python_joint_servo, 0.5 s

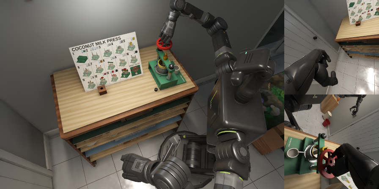R joints 123 79 -94 92 130 -93 -74, 388 -390 266, 26 1 -97, -4 100 -1, 13, tips 14 28 124, 15 66 125, 6 45 63, -10 43 56, -22 42 51. L joints 116 79 -68 112 97 -96 24, 372 367 321, -1 0 -100, -98 18 1, 21, tips 17 -22 107, 17 -72 108, 6 -43 74, -10 -40 66, -22 -39 60. Torso joints 293. Base. Camera 334 485 977, 12 -54 -83, -97 -23 1
right.servo_j([2.155, 1.386, -1.637, 1.610, 2.270, -1.626, -1.296])
right.gripper.move(0.013)
right.move_thumb(0.014, 0.028, 0.124)
right.move_index(0.015, 0.066, 0.125)
right.move_middle(0.006, 0.045, 0.063)
right.move_ring(-0.010, 0.043, 0.056)
right.move_little(-0.022, 0.042, 0.051)
left.servo_j([2.022, 1.386, -1.191, 1.947, 1.687, -1.678, 0.419])
left.gripper.move(0.021)
left.move_thumb(0.017, -0.022, 0.107)
left.move_index(0.017, -0.072, 0.108)
left.move_middle(0.006, -0.043, 0.074)
left.move_ring(-0.010, -0.040, 0.066)
left.move_little(-0.022, -0.039, 0.060)
torso.move(0.293)
base.move(0.000, 0.000, 0.000)

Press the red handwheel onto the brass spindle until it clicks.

right.servo_j([2.199, 1.389, -1.675, 1.808, 2.303, -1.521, -1.177])
right.gripper.move(0.000)
right.move_thumb(0.017, 0.054, 0.115)
right.move_index(0.019, 0.038, 0.114)
right.move_middle(0.006, 0.044, 0.063)
right.move_ring(-0.010, 0.042, 0.056)
right.move_little(-0.021, 0.041, 0.052)
left.servo_j([2.018, 1.389, -1.193, 1.950, 1.686, -1.674, 0.419])
left.move_little(-0.021, -0.039, 0.060)
torso.move(0.294)
